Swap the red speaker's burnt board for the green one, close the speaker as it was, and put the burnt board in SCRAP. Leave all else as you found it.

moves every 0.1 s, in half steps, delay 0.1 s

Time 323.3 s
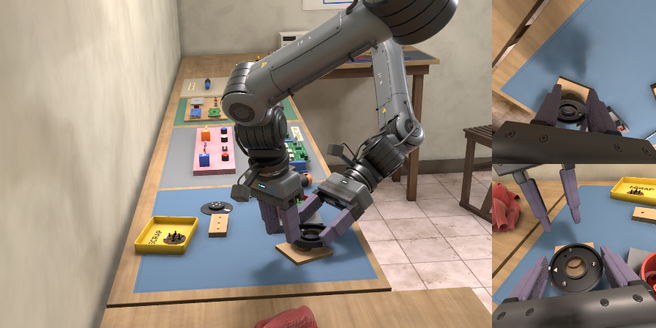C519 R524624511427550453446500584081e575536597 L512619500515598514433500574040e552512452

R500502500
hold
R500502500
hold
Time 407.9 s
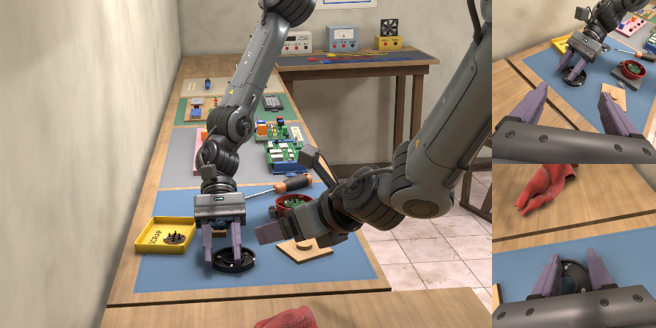C519 R485627490502559419400501498041e521521572 L510601471445550568578499563080e564505383

R498498501492524501500
R497500503496520500500
R495500504498516501500
R497500503500512500500
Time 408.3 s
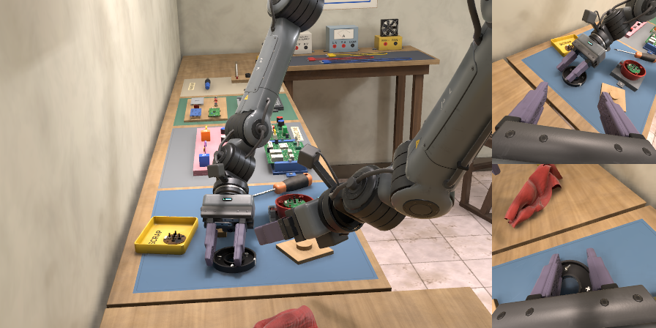C519 R484627491487555418401500516041e525524577 L510601470445550568578499563080e564505383

R497500503502508499500
R495500504504508499500
R496500506504512500500
R498500505504512500500
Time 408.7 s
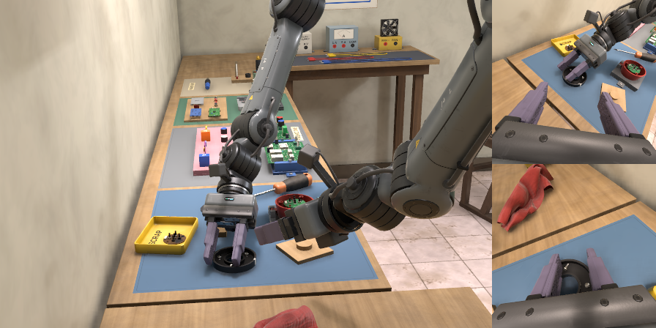C519 R483627492482557420403501522041e525524580 L510601470445550568578499563080e564505383

R498502505504512499500
R495500504504510499500
R496500501504510499500
R497500503504508499500
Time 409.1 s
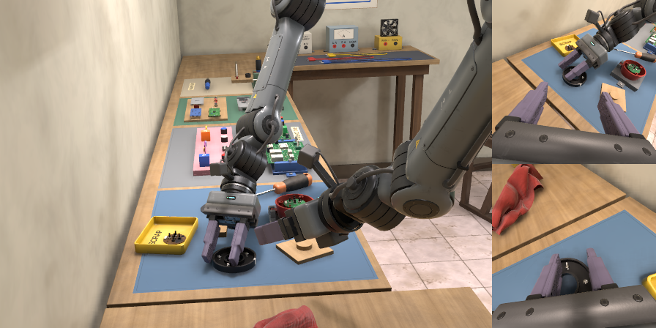C519 R482627493476559423405500530041e526524582 L510601471445550568578499563080e564505383

R501500502504504499500
R498500501
hold
hold
